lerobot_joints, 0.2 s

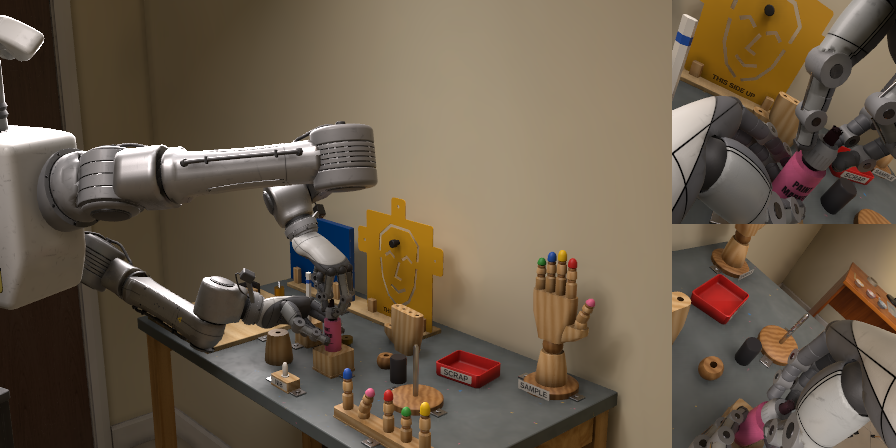R joints 65 87 -77 118 -109 104 -29, 421 -461 951, -1 0 -100, -26 -97 0, 17, tips 16 32 134, 26 64 135, 6 66 135, -11 46 60. L joints 53 -13 -91 71 -22 -44 160, 422 -455 893, -7 -90 -42, -100 8 0, 24, tips 15 -29 134, 25 -70 135, 6 -70 135, -11 -47 60. Torso joints 739. Base. Camera -908 -1233 1521, 84 48 -25, 49 -87 -2
{"right_j1.pos": 64.6, "right_j2.pos": 87.3, "right_j3.pos": -77.4, "right_j4.pos": 118.0, "right_j5.pos": -108.6, "right_j6.pos": 104.1, "right_j7.pos": -29.2, "right_grip.pos": 16, "right_thumb_x.pos": 15.6, "right_thumb_y.pos": 32.4, "right_thumb_z.pos": 133.9, "right_index_x.pos": 26.3, "right_index_y.pos": 64.4, "right_index_z.pos": 135.4, "right_middle_x.pos": 5.9, "right_middle_y.pos": 66.0, "right_middle_z.pos": 134.8, "right_ring_x.pos": -11.2, "right_ring_y.pos": 46.2, "right_ring_z.pos": 60.2, "left_j1.pos": 53.3, "left_j2.pos": -13.1, "left_j3.pos": -91.2, "left_j4.pos": 70.7, "left_j5.pos": -22.3, "left_j6.pos": -43.8, "left_j7.pos": 160.3, "left_grip.pos": 23, "left_thumb_x.pos": 15.1, "left_thumb_y.pos": -29.1, "left_thumb_z.pos": 133.6, "left_index_x.pos": 24.8, "left_index_y.pos": -69.6, "left_index_z.pos": 135.2, "left_middle_x.pos": 6.3, "left_middle_y.pos": -69.6, "left_middle_z.pos": 135.0, "left_ring_x.pos": -11.1, "left_ring_y.pos": -46.9, "left_ring_z.pos": 60.1, "t1.pos": 738.5, "forward.pos": 0.0, "left.pos": 0.0, "turn_left.pos": 0.0}

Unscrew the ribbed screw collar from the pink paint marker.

{"right_j1.pos": 63.9, "right_j2.pos": 93.9, "right_j3.pos": -77.7, "right_j4.pos": 128.2, "right_j5.pos": -121.2, "right_j6.pos": 93.1, "right_j7.pos": -49.7, "right_grip.pos": 2, "right_thumb_x.pos": 15.6, "right_thumb_y.pos": 55.4, "right_thumb_z.pos": 125.9, "right_index_x.pos": 23.6, "right_index_y.pos": 51.5, "right_index_z.pos": 130.5, "right_middle_x.pos": 5.8, "right_middle_y.pos": 56.4, "right_middle_z.pos": 130.7, "right_ring_x.pos": -11.1, "right_ring_y.pos": 45.7, "right_ring_z.pos": 60.3, "left_j1.pos": 53.3, "left_j2.pos": -13.1, "left_j3.pos": -91.2, "left_j4.pos": 70.6, "left_j5.pos": -22.2, "left_j6.pos": -43.7, "left_j7.pos": 160.3, "left_grip.pos": 9, "left_thumb_x.pos": 13.1, "left_thumb_y.pos": -74.1, "left_thumb_z.pos": 112.6, "left_index_x.pos": 22.0, "left_index_y.pos": -45.2, "left_index_z.pos": 125.3, "left_middle_x.pos": 5.2, "left_middle_y.pos": -48.3, "left_middle_z.pos": 125.9, "left_ring_x.pos": -10.9, "left_ring_y.pos": -46.6, "left_ring_z.pos": 60.3, "t1.pos": 738.5, "forward.pos": 0.1, "left.pos": 0.1, "turn_left.pos": 0.0}
